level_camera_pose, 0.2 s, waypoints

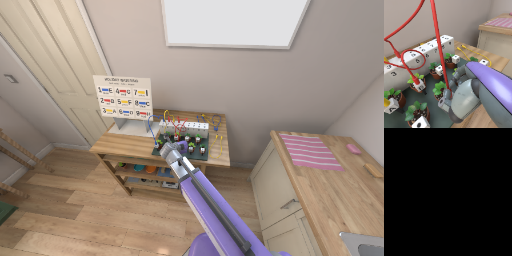R -90 679 570, -35 74 57, 91 14 39, 0, tips 21 39 102, 20 59 103, 7 33 80, -8 30 73, -17 31 64. Base. Head 18 43. Camera 1686, 0 68 74, 100 0 0
R477670393465574557591514539000t500500500i500500500m500500500r500500500l500500500 B500500500 E500500

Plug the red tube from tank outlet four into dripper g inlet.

R478668392464574557591514539006t496491502i498508502m499503506r500501503l499502506
